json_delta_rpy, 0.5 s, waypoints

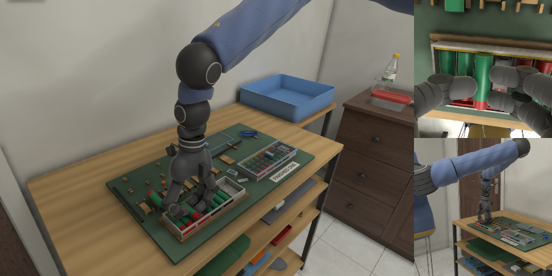R 648 8 39, -5 11 -99, -3 -99 -10, 11, tips 0 -18 159, 15 15 161, -15 15 161. Base. Camera 288 308 520, 61 -61 -50, -70 -71 1

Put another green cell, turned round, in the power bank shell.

{"arm": {"position": {"x": -1.0, "y": -0.3, "z": -5.0}, "rotation": {"roll": -0.1, "pitch": -2.8, "yaw": 0.1}, "grip": 0.00, "thumb": {"thumb_x": 0.0, "thumb_y": 5.8, "thumb_z": -3.0}, "index": {"index_x": 0.0, "index_y": -3.4, "index_z": -2.5}, "middle": {"middle_x": 0.0, "middle_y": -4.0, "middle_z": -2.2}}, "base": {"forward": -0.1, "left": 0.0, "turn_left": 0.0}}
